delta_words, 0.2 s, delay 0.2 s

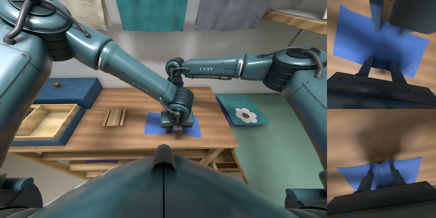R 47 400 338, 1 98 -21, 100 -1 2, 47. L 47 408 252, 0 98 21, 100 -1 2, 47. Base. Head 0 48. Camera 427, 0 74 67, 100 0 0

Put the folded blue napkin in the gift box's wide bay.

R right 7 up 15 away 4 L right 1 near 22 B500500500
